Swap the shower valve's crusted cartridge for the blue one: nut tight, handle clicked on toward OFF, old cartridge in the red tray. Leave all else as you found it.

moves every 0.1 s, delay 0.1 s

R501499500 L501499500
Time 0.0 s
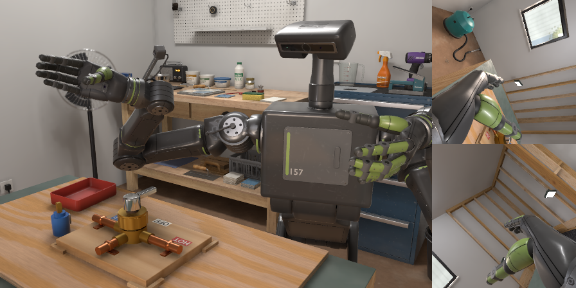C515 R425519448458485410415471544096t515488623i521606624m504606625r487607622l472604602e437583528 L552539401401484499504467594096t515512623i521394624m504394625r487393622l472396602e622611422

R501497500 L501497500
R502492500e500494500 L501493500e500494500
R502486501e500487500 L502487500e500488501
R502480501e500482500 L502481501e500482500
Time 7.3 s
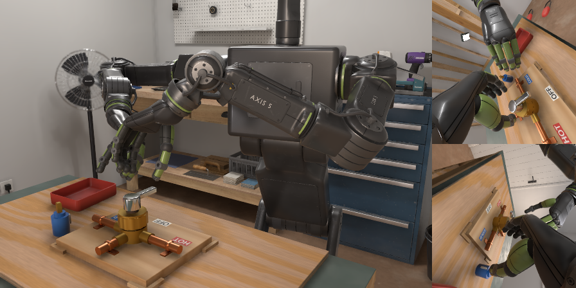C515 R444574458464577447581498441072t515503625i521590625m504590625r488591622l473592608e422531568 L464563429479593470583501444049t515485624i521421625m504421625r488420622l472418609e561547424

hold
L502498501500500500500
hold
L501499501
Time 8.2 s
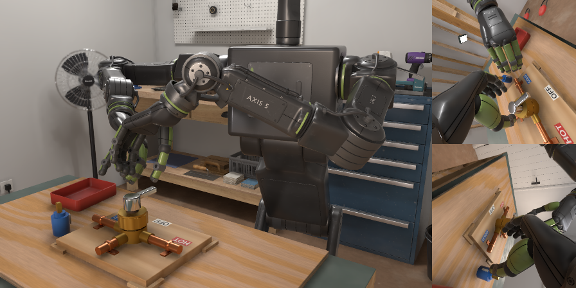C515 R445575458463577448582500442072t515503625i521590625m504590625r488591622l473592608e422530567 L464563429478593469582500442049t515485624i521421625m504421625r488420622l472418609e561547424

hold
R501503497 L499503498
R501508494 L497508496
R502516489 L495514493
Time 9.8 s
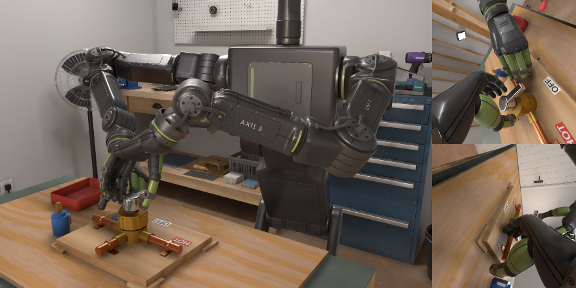C515 R445592449463576446581498442071t515503625i519588625m504590625r488591622l473592608e417522550 L459575424479593469582500443049t515485624i521421625m504421625r488420622l472418609e559552427

Ri504503500
L502499499
Ri504504500
hold
Ri504504500
hold
Ri504505500
Lt500494500i500505500m500504500r500505500l500504500
Ri505505500 L502499500
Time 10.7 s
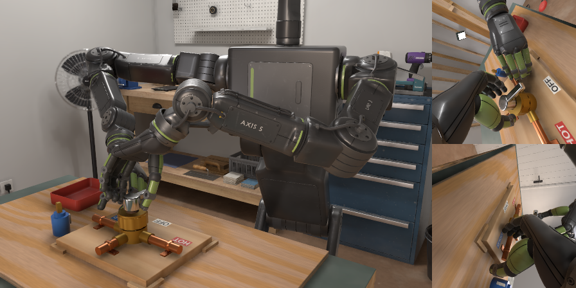C515 R445592449463576446581498442071t515503625i520589625m504590625r488591622l473592608e417522550 L459575424479593469582500443049t515485624i521421625m504421625r488420622l472418609e559552427

Li500505500m500504500r500505500l500504500
Ri505505500 Lt500496500i500505500m500504500r500505500l500504500
Lt500496500i500505500m500504500r500505500l500504500
Ri504506500 Li500504500m500504500r500505500l500504500
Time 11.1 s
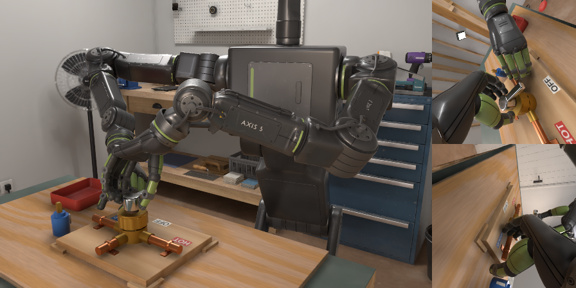C515 R445592449463576446581498442071t515503625i521589626m504590625r488591622l473592608e417522550 L460575424479593469582500443036t515479624i521428625m504426625r488427622l472424609e559552426

Lt500496500i500504500m500504500r500505500l500504500
Lt500496500i500505500m500504500r500505500l500505500
Lt500496500i500499500m500504500r500505500l500505500
Ri504506499 Lt500501500i500499500m500504500r500505500l500505500
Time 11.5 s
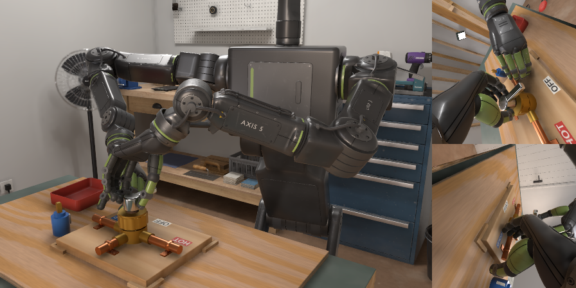C515 R445592449463576446581498442071t515503625i521589626m504590625r488591622l473592608e417522550 L459575424479593469582500443028t515475625i521432626m504432625r488434622l472429609e559552426

Lm500504501r500505500l500505500
Ri504507499 Lt500492498i500504499m500501499r500501500
L501498500t501479494i500511497m500504498
L502496500t501478494i500511497
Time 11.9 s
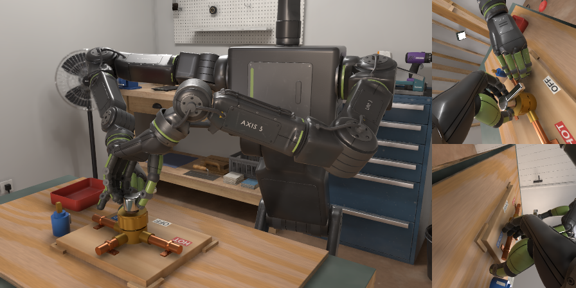C515 R445592449463576446581498442072t515503625i521590625m504590625r488591622l473592608e417522550 L459575424479593469582500443027t515474624i521432625m504433625r488438622l472435610e559552426

L502493500t502477493i499512497m500506498
L501491501t502474491i499515496m500507497
L501487501t502471489i499518495m500509497
L501484501t502468486i499520493m501510496e499488497
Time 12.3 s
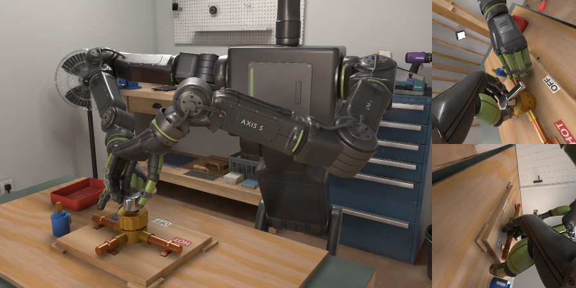C515 R445592449463576446581498442072t515503625i521590625m504590625r488591622l473592608e417522550 L460572424479593469582500443024t516471624i521431625m504433625r488437622l472435609e559551426

L501489501t503465484i499523492m501511496e500486496
L501491500e499488497
L502493499e500492498
L502496500t504464483m501512495
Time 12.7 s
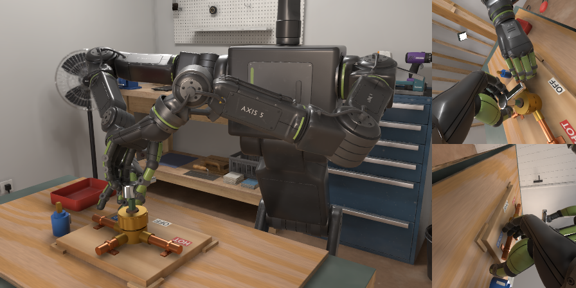C515 R445592449463576446581498442072t515503625i521591625m504590625r488591622l473592608e417522550 L460568424479593469582500443023t515470624i522431625m504433625r488437622l472435609e560546424

Ri504506500
hold
L501499500
L502498500t505470487i498520494m500512496
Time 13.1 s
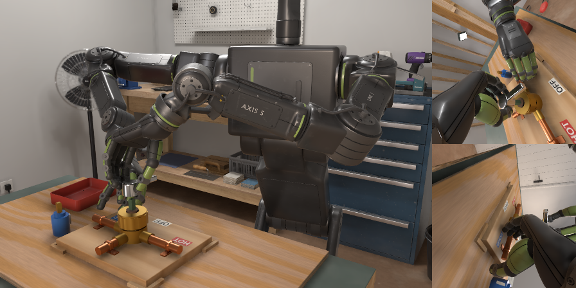C515 R445592449463576446581498442072t515503625i521591625m504590625r488591622l473592608e417522550 L460568424479593469582500443023t515470624i522431625m505432625r488437622l472435609e560546424

L503496499t504474490i498518495m500510497
R501503501 L510494498500498500500t504477492i498516496
Ri504505500 L522495497500495500500t503479493i498517495m500509497
L534497495501493500500t502481493i499516495m500508497
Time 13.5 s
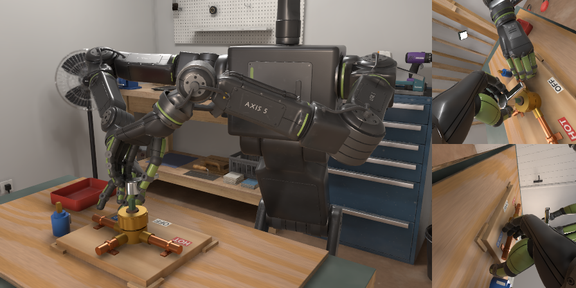C515 R445592449463576446581498442072t515503625i521591625m504590625r488591622l473592608e417522550 L462567423480593469584500445024t516470624i521430626m504433625r488437622l472435609e561545424

L544499494502491500500t502481494i499515496
R501501501 L548500493502490499500t502482494i499514496m501506498
R501497502 L549501493502490499500
R500490502 L548502494501490499500t501482494i499513496
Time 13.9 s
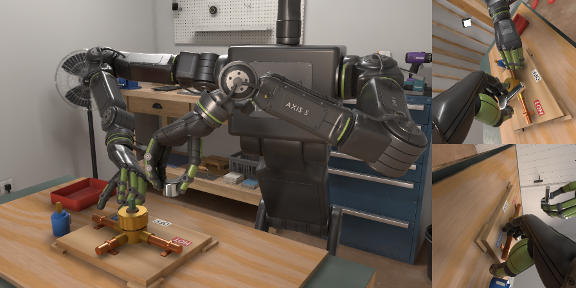C515 R445592449463576447581499442074t515503625i523594626m504590625r488591622l473592608e417522550 L484567420485594468591501459024t516472624i521431625m504433625r488437622l472435609e582550418

R500481501i502501500 L547505495501491499500
R501474501i498497500 L545510495501493500500
R502472501i496495500 L543518495501496500500t501482495
R501471501 L539525495i500512497m500505498
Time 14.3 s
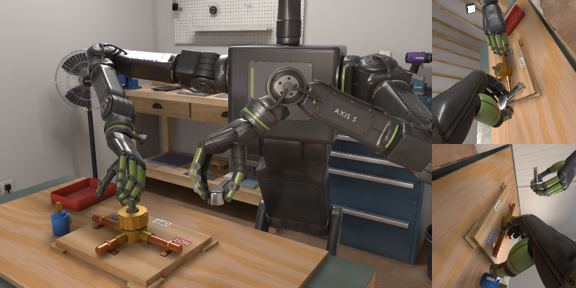C515 R445582449462576447581500442073t515503625i523593626m504590625r488591622l473592608e418519554 L504572417488594468595501469024t516472624i521431625m504433625r488437622l472435609e602555418

R501472501 L533527495t501483495
R501473501 L524527497
R501473501 L514526499
R501477500 L506522500500500499500
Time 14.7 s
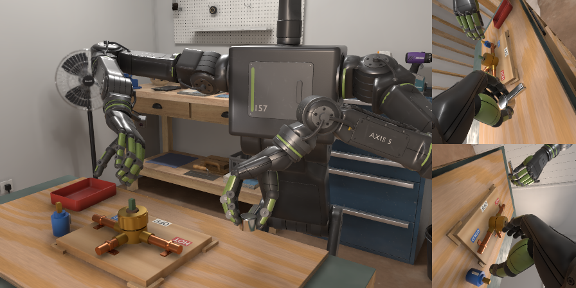C515 R445570449462576448581500442072t515503625i521591625m504590625r488591622l473592608e419518557 L515585415488594468595501469024t515472624i521431625m504433625r488437622l472435609e614560423

R501484500 L502515500
R501491501 L501508500
R501496501 L501503501
hold
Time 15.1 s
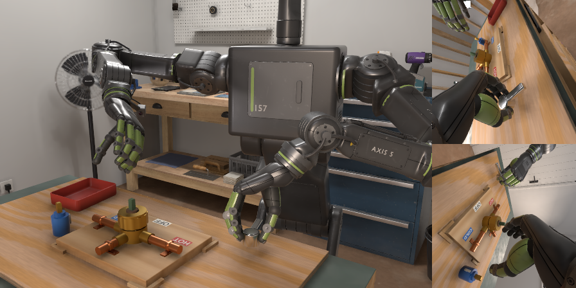C515 R445566449462576448581500442072t515503625i521591625m504590625r488591622l473592608e419518558 L515590415489594468595501469024t515472624i521431625m504433625r488437622l472435609e615562424

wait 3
R502498500
R503497500499499498500
R504496500498499497500
R505495500497499496500e501500503
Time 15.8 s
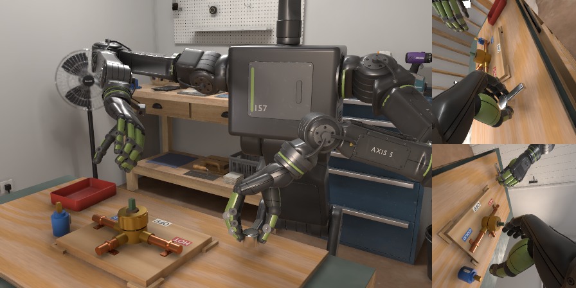C515 R445565449464577447582498442072t515503625i521591625m504590625r488591622l473592608e419518558 L515590415489594468595500469024t515472624i521431625m504433625r488437622l472435609e615562424

R506494500496498495500e501500506
R507492499495498494500e501503505
R508490498493498493500e501503507
R507488498492498492500e502505506
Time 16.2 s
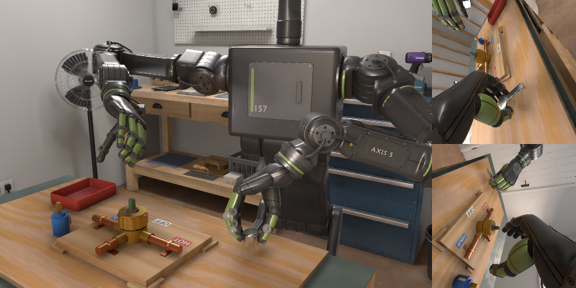C515 R447563448471576442582489444072t515503625i521591625m504590625r488591622l473592608e420519560 L515590415489594468595500469024t515472624i521431625m504433625r488437622l472435609e615563424

R507485497491499491500e501507507 Le501497499
R506483495490500491500e501508505
R504481494488501490500e502509506
R501480493487503489500e502512505
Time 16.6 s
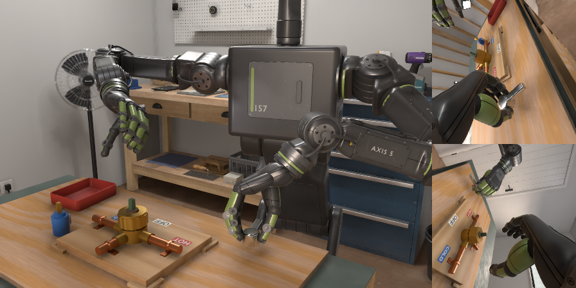C515 R451556446483569429580468449072t515503625i521591625m504590625r488591622l473592608e421523563 L515590415489594468595500469024t515472624i521431625m504433625r488437622l472435609e615562424

R499478492486504489500e501512504 Le500499499
R496479491486506489500e501513501
R492478490487508489500e501515501
R489481490488509489500e499516499
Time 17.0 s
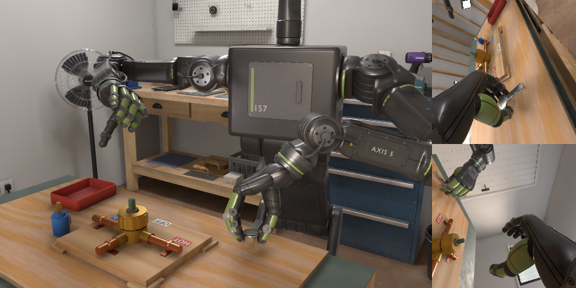C515 R449547441487557419570447452072t515503625i521591625m504590625r488591622l473592608e421527564 L515590415489594468595500469024t515472624i521431625m504433625r488437622l472435609e615561424

R486485490490511489500e499514497
R485488489492512490500e499514493
R483496489495514490500e498514492 Lt503482495i499513496m501504499
R484500489498514491500e498513488
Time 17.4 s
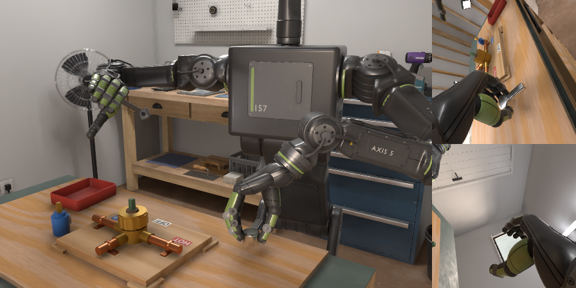C515 R442541436481546413549428451072t515503625i521591625m504590625r488591622l473592608e420535562 L515590415489594468595500469024t515472624i521431625m504433625r488437622l472435609e615561424

R487508489502513492500
R490514489506512494500
R494520490510511495500
R498525492513509496500
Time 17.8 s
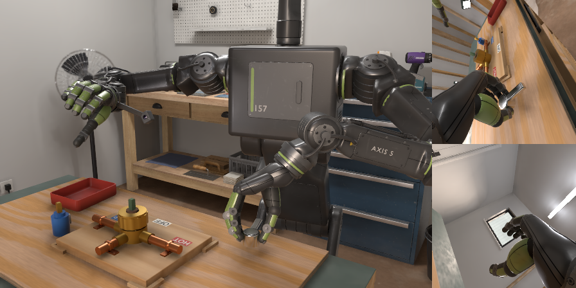C515 R436544431471551419532426441072t515503625i521591625m504590625r488591622l473592608e419539557 L515590415489594468595500469025t516472624i521432625m504433625r488437622l472435609e615561424

R503528494516507498500e496501481
R507530497518504500500e496497481
R511530499519502500500e497498479
R514529501520500500500e497497479
